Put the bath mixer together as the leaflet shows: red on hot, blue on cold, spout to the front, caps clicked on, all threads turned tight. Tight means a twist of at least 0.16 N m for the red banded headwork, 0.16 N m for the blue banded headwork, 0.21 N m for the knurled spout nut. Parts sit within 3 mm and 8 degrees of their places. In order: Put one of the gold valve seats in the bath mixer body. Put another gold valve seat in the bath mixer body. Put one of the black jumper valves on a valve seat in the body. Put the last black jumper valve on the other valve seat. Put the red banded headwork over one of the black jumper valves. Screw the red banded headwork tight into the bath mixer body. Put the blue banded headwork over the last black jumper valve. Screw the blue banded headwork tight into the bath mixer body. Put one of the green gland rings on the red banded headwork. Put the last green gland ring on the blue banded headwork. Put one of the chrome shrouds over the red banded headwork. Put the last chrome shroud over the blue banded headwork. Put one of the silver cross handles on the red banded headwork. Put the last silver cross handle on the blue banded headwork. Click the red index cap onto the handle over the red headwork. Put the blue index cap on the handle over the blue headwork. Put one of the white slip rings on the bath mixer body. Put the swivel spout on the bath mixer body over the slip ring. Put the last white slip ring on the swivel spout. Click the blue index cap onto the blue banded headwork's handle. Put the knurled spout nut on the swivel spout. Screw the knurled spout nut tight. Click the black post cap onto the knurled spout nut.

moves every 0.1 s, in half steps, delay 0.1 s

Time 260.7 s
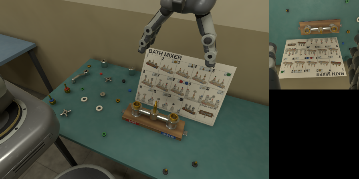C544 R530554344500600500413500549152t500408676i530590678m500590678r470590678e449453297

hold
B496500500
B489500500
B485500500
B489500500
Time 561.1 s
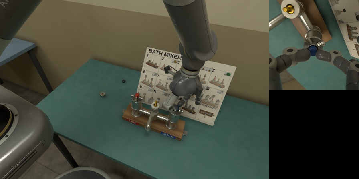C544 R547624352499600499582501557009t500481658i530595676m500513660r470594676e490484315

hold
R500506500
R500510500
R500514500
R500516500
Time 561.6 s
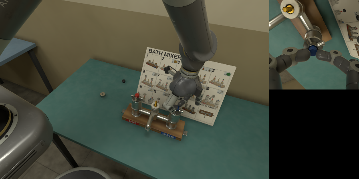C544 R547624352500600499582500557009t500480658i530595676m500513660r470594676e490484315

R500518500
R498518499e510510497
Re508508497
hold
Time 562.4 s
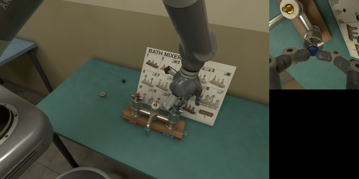C544 R547624352500600499582501557009t500480658i530595676m500513660r470594676e491484314

R498498499
R500498500
R500496500
hold
R500496500
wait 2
Rt500505497m500492496
R498496499t500500499m500499500
Rt500498500m500502500
Rt500497500m500503500
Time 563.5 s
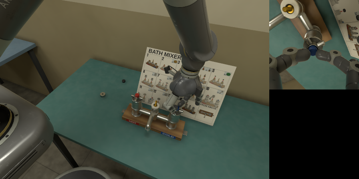C544 R547624352500600499582501557010t500480659i530595676m500513661r470594676e490483314

Rt500496500m500504500
R500500500t500493500i500508496m500509500r500509496
Rt500495499i500519490m500509499r500519490
Ri500520488r500518490
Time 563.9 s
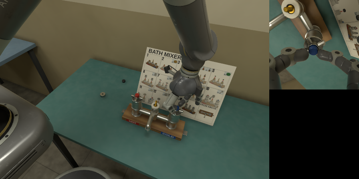C544 R547624352500600499582501557021t500475659i530599674m500520661r470598674e490483314

Ri500518488m500503499r500516490
Ri500513490r500513491
Ri500509493r500511492
Ri500505496r500507494
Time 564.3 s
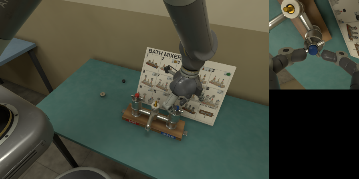C544 R547624352500600499582501557027t500473657i530621660m500524660r470620661e490483314

Ri500503498
hold
Rr500504497
R500496500
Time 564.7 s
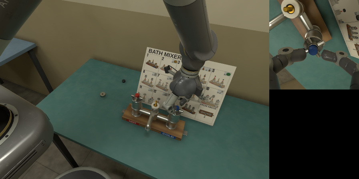C544 R547624352500600499582501557027t500473658i530624658m500524660r470621660e490483314

R500492500i500502498r500503497
R500486500
R500480500
R500480500
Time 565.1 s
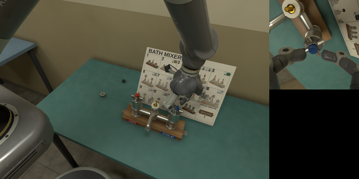C544 R547621352500600499582501557027t500473658i530623659m500524660r470625657e489482313

R498484499
R500490500
hold
hold
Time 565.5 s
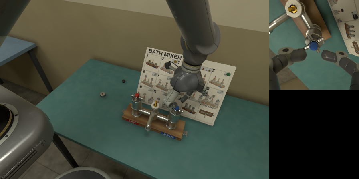C544 R547618352500600499582501557027t500473658i530623659m500524660r470625657e488481313

hold
Rt500498503i500501499m500503503r500498502
Rt500485513i500493505m500516513r500491508
Rt500462521i500483512m500540520r500479515
Rt500446517i500474516m500551516r500475517
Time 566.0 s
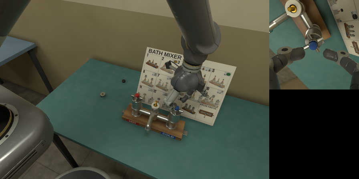C544 R547618352499600499582501557057t500460670i530613666m500540673r470617664e488481313

Rt500451508i500482510m500545506r500478513
Rt500466498r500483508
Rt500483496i500501498m500515497
Ri500504497m500508498
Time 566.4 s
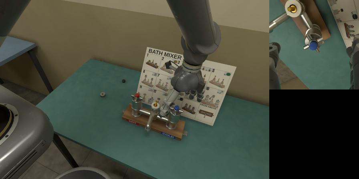C544 R547618352499600499582501557151t500410677i530590680m500585679r470592677e488481313

Rt500497499i500505496
R498496499t500506499i500493497m500492499r500491500
R497492501t500511500i500490497m500488500r500488500
R496488500t500511500i500490497m500488500r500489500
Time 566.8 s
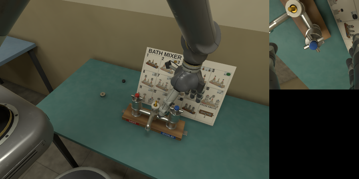C544 R547618352500600499582501557143t500414676i530581681m500581678r470583679e487480313

R491482501498498499500t500510500i500495498m500489500r500489500
R481478503498496499500t500508500i500491499m500488500r500489500
R471478508500496500500t500507500i500489500m500489500r500489500
R459480509500494500500t500506500i500489500m500489500r500489500
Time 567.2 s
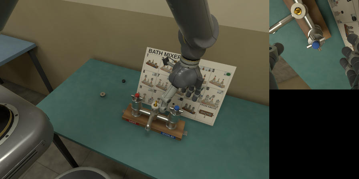C544 R543613353500600499581501559119t500425677i530571678m500567678r470570678e483476313

R452484511500490500500t500506499i500489500m500488500r500489500
R446488515500490500500t500507499i500489500m500488500r500489500
R443492518500490500500t500508499i500489500m500488500r500489500
R441496519499488502500t500509500i500489500m500488500r500488500
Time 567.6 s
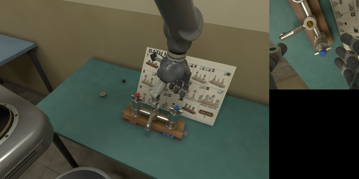C544 R531610356501600499576500565098t500432676i530558678m500554678r470557678e476471313

R440500521499486502500t500510500i500489500m500488500r500488500
R442502522500488500500t500510500i500488500m500488500r500488500
R441502524500488500500t500511500i500488500m500488500r500488500
R443502524499486502500t500510500i500488500m500488500r500488500e486492503
